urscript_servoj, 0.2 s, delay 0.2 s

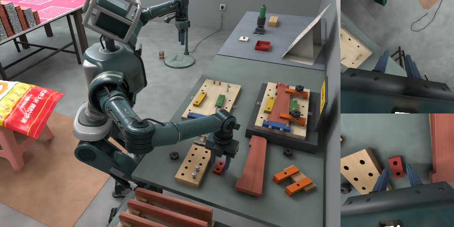R joints 114 68 -121 99 -83 79 -30, 449 -387 813, 1 0 -100, 85 -53 1, 45. L joints 131 78 -103 111 -71 112 -134, 351 379 990, 0 0 -100, -17 98 0, 41. Torso joints 253. Base. Camera 263 -1113 1605, 0 80 -60, 100 -3 -3
servoj([1.9843, 1.1784, -2.1177, 1.7243, -1.4430, 1.3815, -0.5256]) # right
rq_move(151) # right
servoj([2.2895, 1.3533, -1.8023, 1.9431, -1.2432, 1.9540, -2.3310]) # left
rq_move(159) # left
set_torso([0.253])
set_base([0.000, 0.000, 0.0000])

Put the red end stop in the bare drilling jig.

servoj([1.9509, 1.1796, -2.1265, 1.7283, -1.4607, 1.3435, -0.5156]) # right
